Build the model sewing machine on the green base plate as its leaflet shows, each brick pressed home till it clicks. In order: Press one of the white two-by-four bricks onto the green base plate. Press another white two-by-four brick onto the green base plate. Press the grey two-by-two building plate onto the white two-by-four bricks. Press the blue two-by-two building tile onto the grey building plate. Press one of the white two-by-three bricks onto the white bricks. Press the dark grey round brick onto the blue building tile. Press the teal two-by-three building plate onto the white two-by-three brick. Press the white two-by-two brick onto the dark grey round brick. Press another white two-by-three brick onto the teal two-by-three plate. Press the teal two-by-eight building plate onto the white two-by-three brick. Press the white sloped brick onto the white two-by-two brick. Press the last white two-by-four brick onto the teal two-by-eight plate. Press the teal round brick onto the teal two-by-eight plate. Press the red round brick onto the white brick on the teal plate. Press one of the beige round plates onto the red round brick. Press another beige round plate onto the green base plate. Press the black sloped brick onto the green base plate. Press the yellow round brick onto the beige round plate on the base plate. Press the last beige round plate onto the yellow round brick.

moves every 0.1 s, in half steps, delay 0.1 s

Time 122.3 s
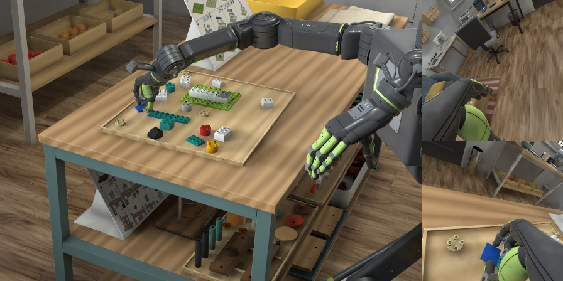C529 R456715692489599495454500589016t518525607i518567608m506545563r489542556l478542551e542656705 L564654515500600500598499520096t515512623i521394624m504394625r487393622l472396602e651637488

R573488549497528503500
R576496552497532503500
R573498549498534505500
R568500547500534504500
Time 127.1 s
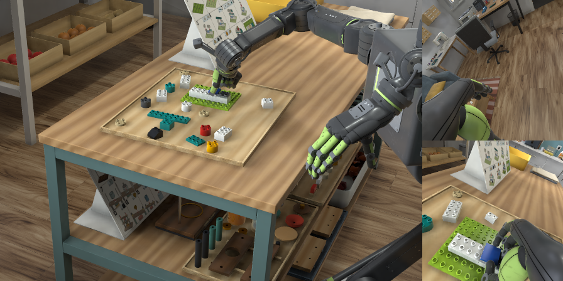C529 R509717727472595511536500593016t517526606i518568608m506545563r490543556l478542551e573655740 L565654515500600500598500520096t515512623i521394624m504394625r487393622l472396602e651636488

hold
hold
R502500499503502501500
R503502497503502503500
R501504497
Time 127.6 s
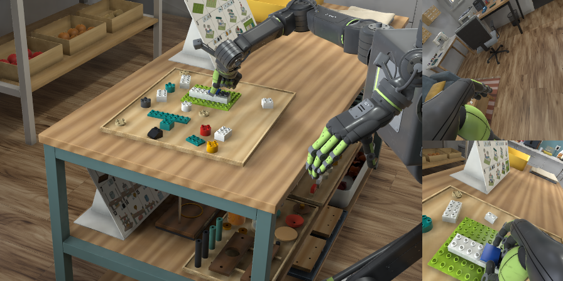C529 R510717726472595513537499593016t517526606i518568608m506545563r490543556l478542551e573655739 L565654515500600500598500520096t515512623i521394624m504394625r487393622l472396602e651636488

R500506500
R500506500
R502508499
hold
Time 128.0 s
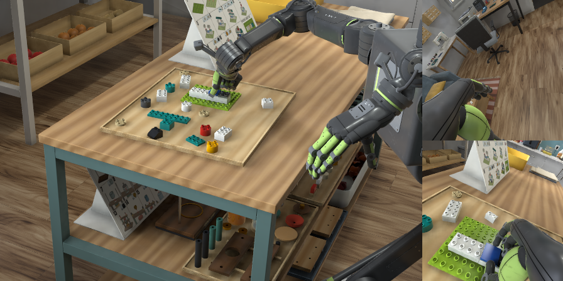C529 R509718726471595513537499593016t517526606i518568607m506545563r490543556l478542551e572656739 L565654515500600500598500520096t515512623i521394624m504394625r487393622l472396602e651636488

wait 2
Rt500502499i500497499
Rt499500500i500499500
Rt500498500i500502500
Rt500495501i500504500
Rt499493500i499507500m500499503r500499502l500499501
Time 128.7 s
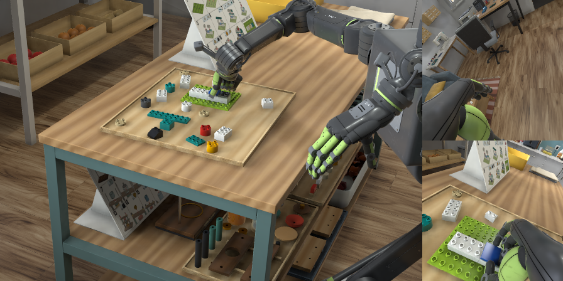C529 R510719726471595513537499593019t517524606i518570607m506545563r490543556l478542551e572656739 L565654515500600500598500520096t515512623i521394624m504394625r487393622l472396602e651637488

Rm500499507r500500504l501497503
R500498500m500498507r500499504l501498504
Ri499501500m500499507r500498507l501499506
R500488500
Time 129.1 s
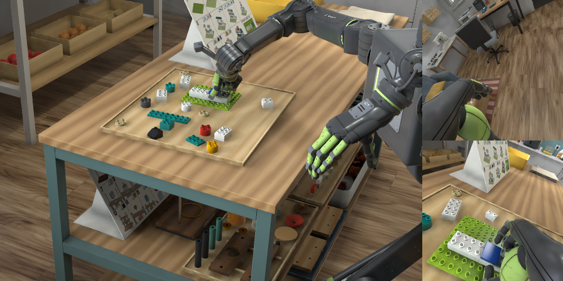C529 R510719726471595513537499593026t516518606i517575607m506543571r490541561l478540555e572656739 L565654515500600500598500520096t515512623i521394624m504394625r487393622l472396602e651636488

R500472500m500500503r500499504l500500504
R503470507498500494500r500500502
R506486521493502488500
R508496531491502482500
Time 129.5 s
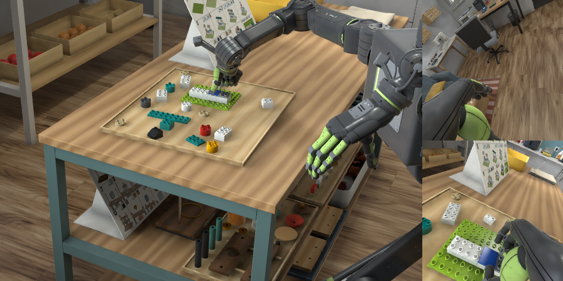C529 R510715728476596511537499593026t516518606i516575607m506543574r490540565l478540559e574655740 L565654515500600500598500520096t515512623i521394624m504394625r487393622l472396602e651636488

R509500533489500478500m500500501l501499501
R508506525493500483500
R504512511497500493500
R501520502
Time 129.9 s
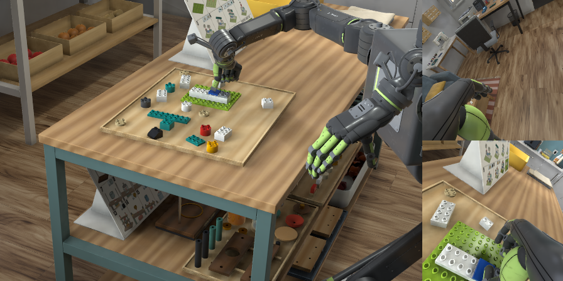C529 R512716733487599505538500593026t516518606i516575607m506543574r490540566l479539560e575654741 L565654516500600500598500520096t515512623i521394624m504394625r487393622l472396602e651636488

R499524498
R502524499t502500500
R503524501
R501524502t502498501
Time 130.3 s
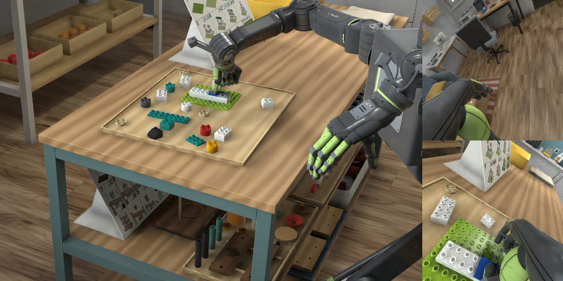C529 R512718733486599505537501593024t517520605i516575607m506543574r490540566l479539560e574655740 L565654515500600500598500520096t515512623i521394624m504394625r487393622l472396602e651636488

hold
R500510504t501497502
R500486504t500497502
R491470495t499498502
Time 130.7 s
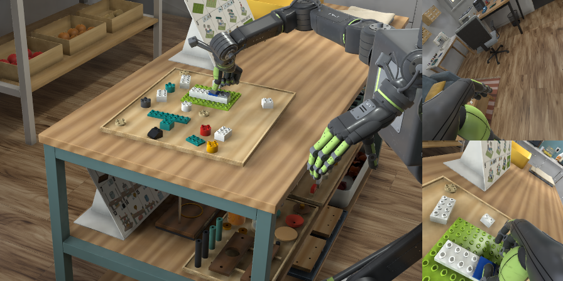C529 R512717733487599504537501593026t518518607i516575607m506543574r490540566l479539560e575655741 L565654515500600500598500520096t515512623i521394624m504394625r487393622l472396602e651636488

R480466478t498500500
R474470467
R471472464t499501499
R476476473e472488483
